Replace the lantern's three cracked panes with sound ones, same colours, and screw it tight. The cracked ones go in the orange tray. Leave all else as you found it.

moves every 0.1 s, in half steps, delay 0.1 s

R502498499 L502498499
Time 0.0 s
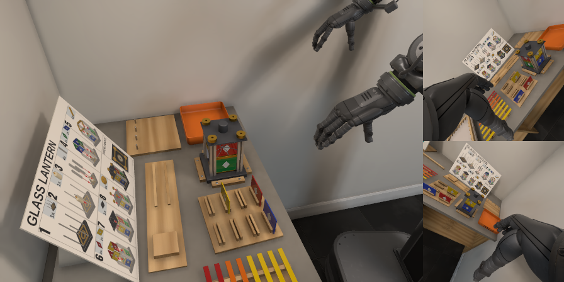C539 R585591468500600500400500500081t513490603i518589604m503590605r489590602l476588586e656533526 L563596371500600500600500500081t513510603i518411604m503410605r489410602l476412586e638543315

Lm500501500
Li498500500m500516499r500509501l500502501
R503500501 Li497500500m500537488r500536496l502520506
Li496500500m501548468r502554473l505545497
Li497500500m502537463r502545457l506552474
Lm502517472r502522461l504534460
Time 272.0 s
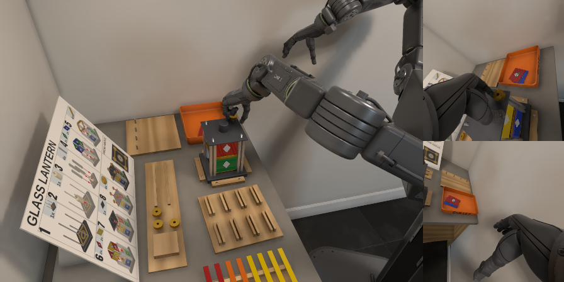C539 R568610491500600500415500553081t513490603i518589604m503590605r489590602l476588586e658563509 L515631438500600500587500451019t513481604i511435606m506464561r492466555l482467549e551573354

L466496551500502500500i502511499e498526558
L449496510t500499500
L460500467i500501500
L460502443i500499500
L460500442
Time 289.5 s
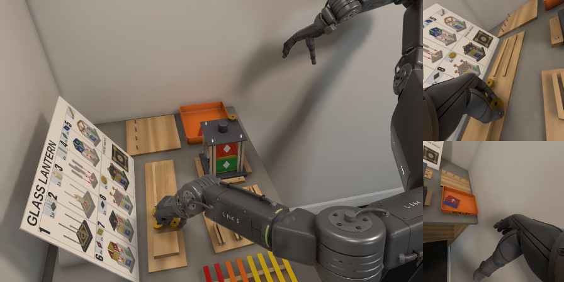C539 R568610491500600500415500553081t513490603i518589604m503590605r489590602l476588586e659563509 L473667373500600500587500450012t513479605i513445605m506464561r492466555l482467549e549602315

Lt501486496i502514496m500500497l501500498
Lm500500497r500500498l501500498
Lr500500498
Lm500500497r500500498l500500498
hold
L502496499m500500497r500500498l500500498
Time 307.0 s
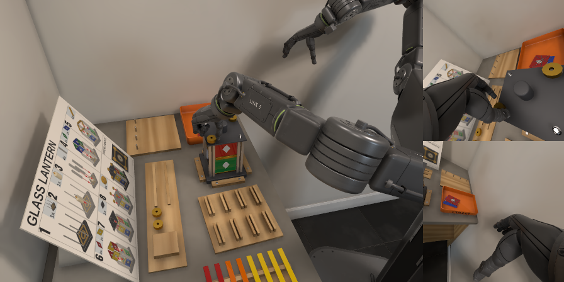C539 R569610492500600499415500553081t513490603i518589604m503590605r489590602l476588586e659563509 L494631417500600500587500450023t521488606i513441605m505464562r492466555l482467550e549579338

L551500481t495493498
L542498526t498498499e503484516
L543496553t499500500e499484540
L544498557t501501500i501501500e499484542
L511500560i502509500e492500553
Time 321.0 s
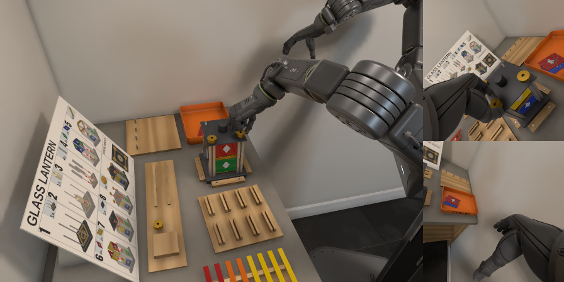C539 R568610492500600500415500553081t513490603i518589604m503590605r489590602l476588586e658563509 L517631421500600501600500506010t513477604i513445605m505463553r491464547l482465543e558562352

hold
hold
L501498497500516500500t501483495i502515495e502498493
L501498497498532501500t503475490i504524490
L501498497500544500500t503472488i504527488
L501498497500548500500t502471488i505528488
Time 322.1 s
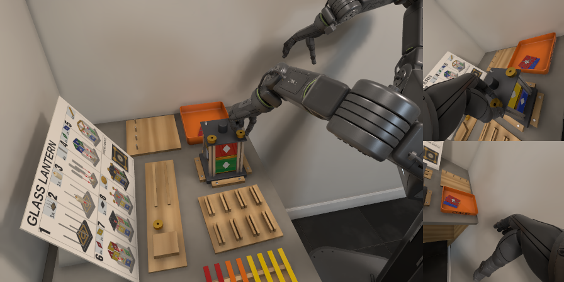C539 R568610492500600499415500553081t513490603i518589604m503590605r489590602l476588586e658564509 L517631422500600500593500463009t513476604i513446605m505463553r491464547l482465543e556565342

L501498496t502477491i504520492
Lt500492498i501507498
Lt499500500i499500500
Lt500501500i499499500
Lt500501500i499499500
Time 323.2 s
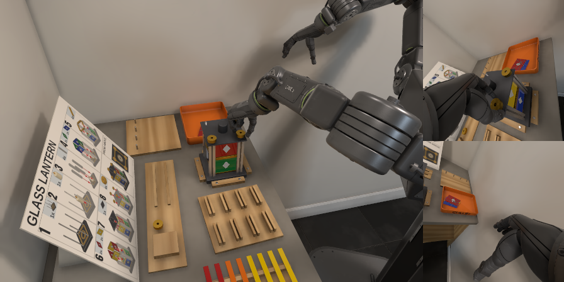C539 R568610492500600500415500553081t513490603i518589604m503590605r489590602l476588586e658564509 L517631421500600500587500450017t513481605i512440605m505463553r491464547l482465543e555567338

Li500499500m500501506r500501504l500501503
L501500496t500499500i500500499m500500505r500502506l501502503
L491500478i500500499m500500504l501501502
L484500459i500501500m500500502r500501504l501501502
L500498449i500500501m500500502
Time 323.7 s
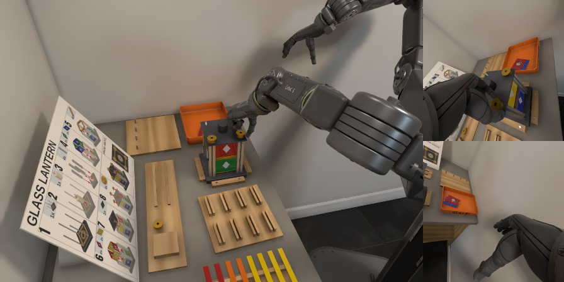C539 R568610492500600500415500553081t513490603i518589604m503590605r489590602l476588586e658564509 L517631421500600500587500450016t513481605i513441605m505464561r491466553l482468547e555567337

L526498456l500500501
L530498496l500500501e508488499
L524498534m500499500
L531500555l500500501
L542500558
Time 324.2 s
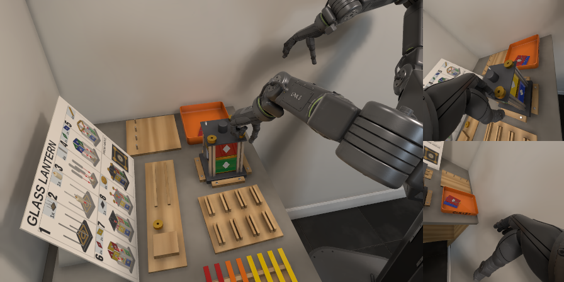C539 R568610491500600500415500553081t513490603i518589604m503590605r489590602l476588586e658564509 L519631416500600500587500451017t513481605i512440606m506464562r491466555l482468549e556566333

L511498560i502509499
L464496552i502512499l501499501
L447498513i501504499e486518521
L460502467i500500499
L462502443i500498500
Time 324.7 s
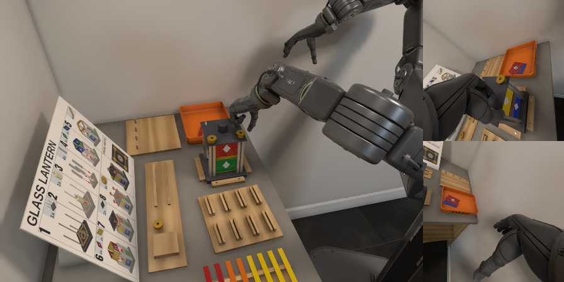C539 R569610492500600499415500553081t513490603i518589604m503590605r489590602l476588586e659564509 L518631427501600500587499450015t513481605i513443605m506463562r491466555l482467550e554568343

L462498441
L497500440t491497499
L538502443t490490498i499500500e519486450
L554502484t496494499
L543498528t500498500
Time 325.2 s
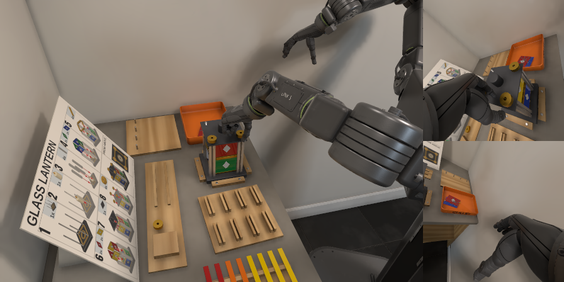C539 R568610491500600500415500553081t513490603i518589604m503590605r489590602l476588586e658563509 L515631415501600501587500450017t512482604i513441605m506463562r491466556l482467550e555568333

L540496552t501500500
L543498555t501501500
L509498558i502509499
L464498550i502512499e485516556
L449498510i501504500
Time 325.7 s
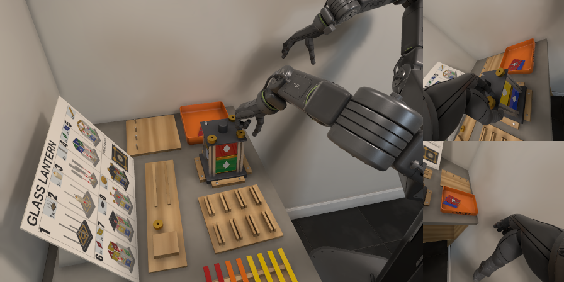C539 R568610492500600500415500553081t513490603i518589604m503590605r489590602l476588586e659564509 L522631424500600500587500450017t512480604i512438605m506463562r491466556l482467550e556566339

L460500467i500500501
L463500445
L462500441i500499500
L497500438t492497500
L538502443t491490499e519484450
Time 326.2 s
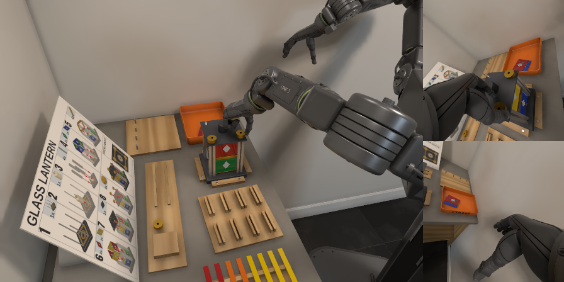C539 R569610492500600499415500553081t513490603i518589604m503590605r489590602l476588586e659563509 L514631421501600500587500450025t520489605i513441606m506463562r491466556l482467550e554569337

L553500483
L543498528t500498500
L540498552t501500500
L544500557
L509498558i502509499
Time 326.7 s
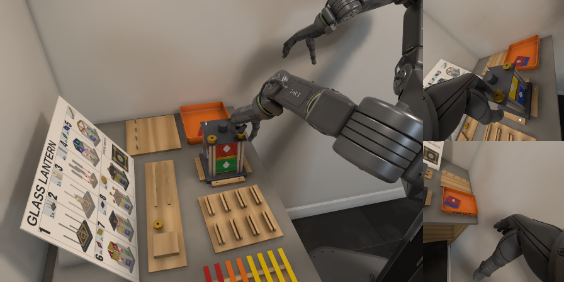C539 R568610491500600500415500553081t513490603i518589604m503590605r489590602l476588586e658563509 L519631418500600500587500451019t512480604i511433606m506463562r491466556l482467550e556566335

L464498550i502512499
L447498511i500504499e486518521
L460502469i499500500
L463500445i499498500
L462498441
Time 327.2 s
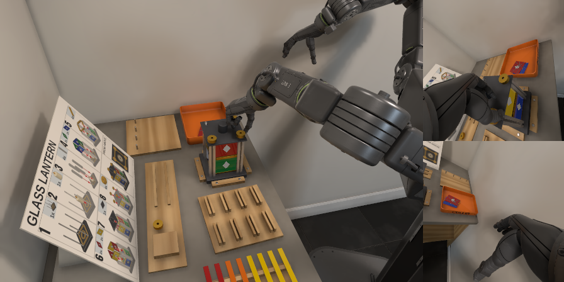C539 R568610492500600499415500553081t513490603i518589604m503590605r489590602l476588586e658563509 L516631425501600500587499450015t514480604i513442605m506463562r491466556l482467550e554568342

L497498438
L538502441e519486448
L553502483t495493499
L543498528t499498500
L540498552498500501500
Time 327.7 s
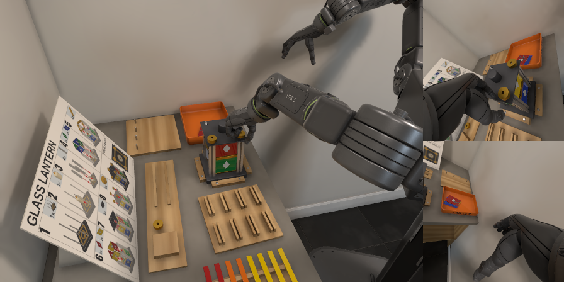C539 R567610491500600500415500553081t513490603i518589604m503590605r489590602l476588586e658563509 L517631414500600501587500450016t512481604i512441605m506463562r491466556l482467550e556567331

L543498555t501501500
L509498558i502509500
L464498550i502512499e486516553
L449498510i501504500e488518521
L460500467i500501500e497510478
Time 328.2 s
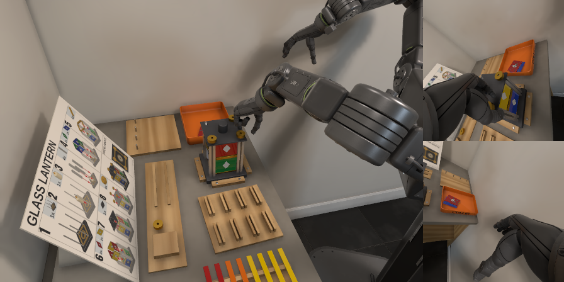C539 R569610492500600500415500553081t513490603i518589604m503590605r489590602l476588586e659563509 L520631426500600499587500450016t512481604i513441605m506463562r491466556l482467550e555567342

L463500445i500499500
L455498445i500499500
L458500461
L470502478t491489499
L487502494t496490499
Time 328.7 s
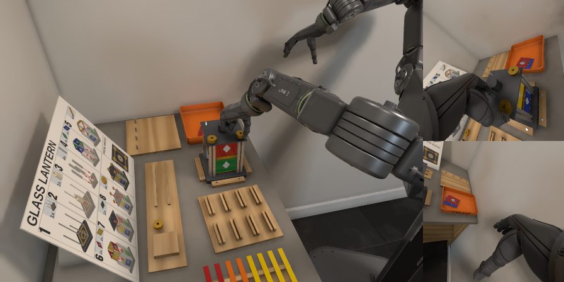C539 R569610491500600500415500553081t513490603i518589604m503590605r489590602l476588586e658563509 L511631419500600500587500450023t514488605i513441605m506463562r491466556l482467550e554569337

Lt499497500
Lt501500500
hold
hold
hold
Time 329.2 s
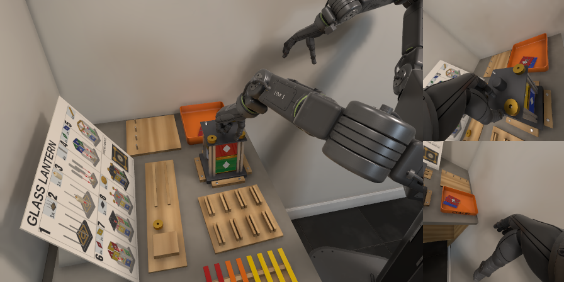C539 R568610492500600500415500553081t513490603i518589604m503590605r489590602l476588586e659564509 L510631418500600500587500450015t512480604i513441605m506463562r491466556l482467550e554570336

hold
hold
hold
hold
L539500477
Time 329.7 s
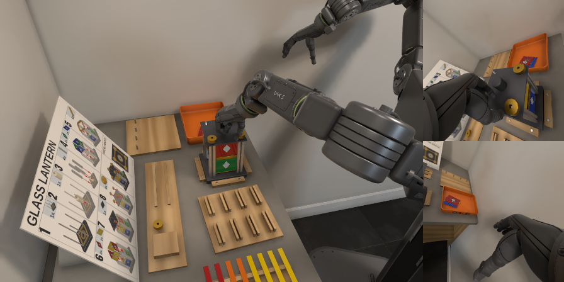C539 R568610492500600500415500553081t513490603i518589604m503590605r489590602l476588586e659564509 L510631418500600500587500450015t512480604i513441605m506463562r491466556l482467550e554570336

L572500462
L569498486e517478480
L545498523e506482525
L537500549
L541502556
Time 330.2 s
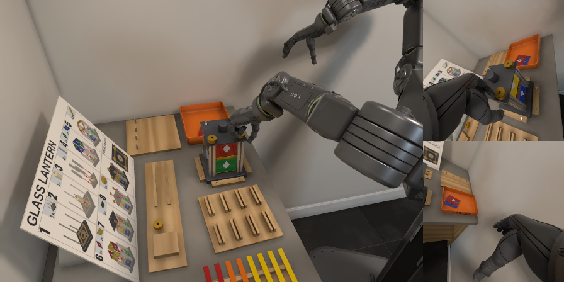C539 R568610491500600500415500553081t513490603i518589604m503590605r489590602l476588586e659563509 L519631416500600500587500451017t512480604i512439605m506463562r491466556l482467550e556567333

L509500560i502509499
L464496552i502512499
L449498510i500504500
L460502467i500500501e494512477
L462502443e498508456
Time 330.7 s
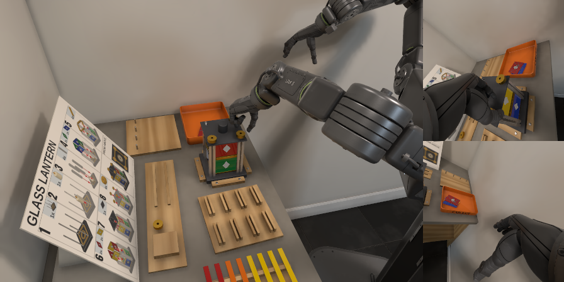C539 R569610492500600499415500553081t513490603i518589604m503590605r489590602l476588586e659563509 L518631427500600499587499450015t512480604i513443605m506463562r491466556l482467550e554568343

L462498443i500499500e499508458
L497500438e507500449
L538502441e518488446
L551502483t495493500
L543498528t499498500
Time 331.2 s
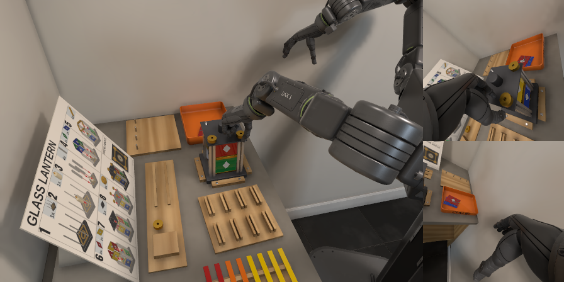C539 R568610491500600500415500553081t513490603i518589604m503590605r489590602l476588586e658563509 L515632415500600500587500450017t513482604i513441605m506463562r491466556l482467550e555568333

L542496551
L545498555t501501500
L509498558i502509499
L462498550i502512499e486516553
L447500511i500504500e488518521
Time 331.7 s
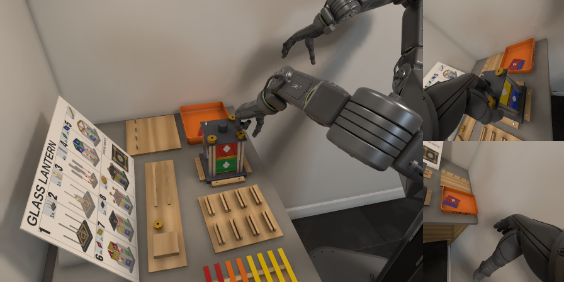C539 R568610492500600500415500553081t513490603i518589604m503590605r489590602l476588586e659563509 L522632424500600500587500450017t512480604i513439606m506463562r491466556l482467550e555566340

L460502467i499500500e497510478
L465500444i499498500
L462498441
L497498438i500499500
L538502443t490490499
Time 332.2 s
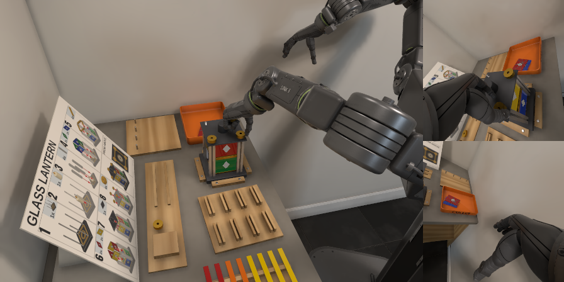C539 R569610492500600499415500553081t513490603i518589604m503590605r489590602l476588586e659563509 L514631421500600500587500450024t521489605i512441605m506463562r491466556l482467550e554569338

L553502483e515482480
L543498528t499498500e504484526
L540496552t501500500e500484551
L543498555
L509500558i502509499
